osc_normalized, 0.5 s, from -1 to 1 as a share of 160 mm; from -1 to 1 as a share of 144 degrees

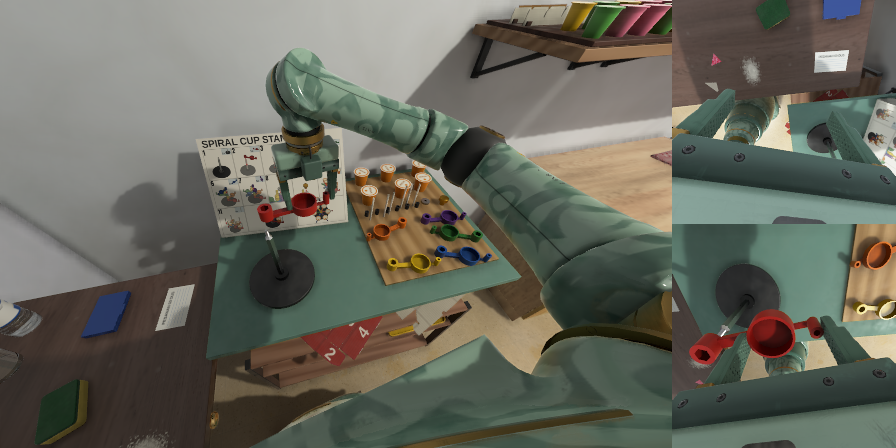R 478 -106 259, -1 1 -100, 0 -100 -1, 83. L 361 387 347, 0 0 -100, 89 -45 0, 110. Base. Camera 124 -28 577, 62 -24 -75, -36 -93 0

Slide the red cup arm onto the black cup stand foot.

[0.013, 0.054, -0.101, -0.003, -0.002, 0.029, -0.40, 0.000, 0.000, 0.000, 0.000, 0.000, 0.000, -1.00, 0.000, 0.000, 0.000]
